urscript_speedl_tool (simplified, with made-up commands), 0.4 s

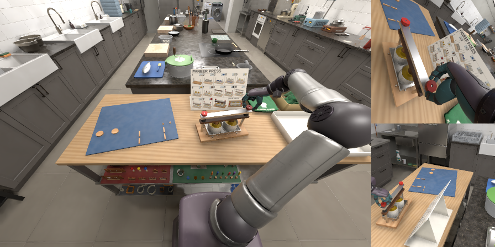R 369 470 554, 1 100 0, -77 1 63, 32, tips 16 21 125, 24 69 126, 6 69 126, -10 40 66, -21 39 60. Base. Head 0 48. Camera 1511, 0 74 67, 100 0 0

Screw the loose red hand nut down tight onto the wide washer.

speedl(in_tool([0.002, 0.000, 0.000, 0.00, 0.00, -0.06]), a=5)
rq_move(218)
set_thumb([0.001, 0.024, -0.005])
set_index([-0.002, -0.010, -0.003])
set_middle([0.000, -0.010, -0.005])
set_ring([0.000, 0.000, -0.004])
set_little([0.001, -0.001, -0.004])
set_base([0.000, 0.000, 0.000])
set_head([0.00, 0.00])
